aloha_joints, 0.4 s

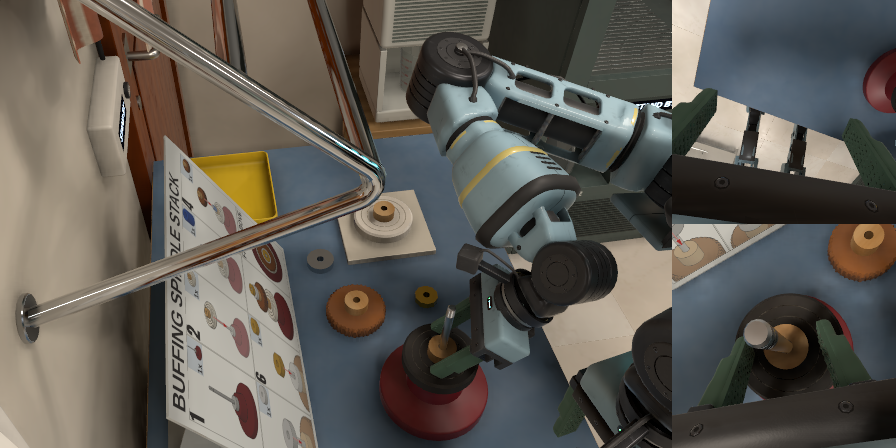R joints 136 42 -103 141 -114 100 124, 430 -205 112, 52 -26 -82, -45 -90 1, 56. L joints 149 22 -87 100 -61 98 -100, 428 57 276, 0 0 -100, 0 -100 0, 110. Torso joints 361. Base. Camera 730 188 828, -25 -65 -72, -94 34 2
[2.601, 0.390, -1.525, 1.744, -1.069, 1.714, -1.740, 1.00, 2.367, 0.738, -1.804, 2.464, -1.994, 1.741, 2.159, 0.50, 0.361, 0.000, 0.000, 0.000]

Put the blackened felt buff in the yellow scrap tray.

[2.601, 0.390, -1.525, 1.744, -1.070, 1.714, -1.740, 1.00, 2.368, 0.742, -1.804, 2.467, -1.997, 1.738, 2.150, 0.00, 0.361, 0.000, 0.000, 0.000]
